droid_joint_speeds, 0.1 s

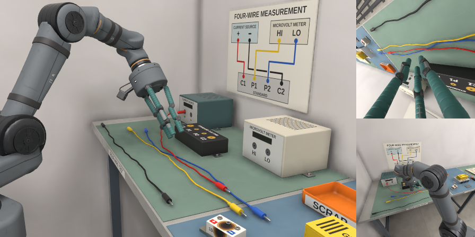R joints -14 17 25 87 -65 92 -11, 561 -158 78, -11 -59 -80, 10 80 -60, 26. Torso joints 555. Base. Camera -175 -633 333, 82 51 -24, 53 -85 0

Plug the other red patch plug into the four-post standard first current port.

[0.18, -0.03, 0.12, 0.17, -0.25, 0.07, -0.91, 0.79, 0.000, 0.000, 0.000, 0.00]
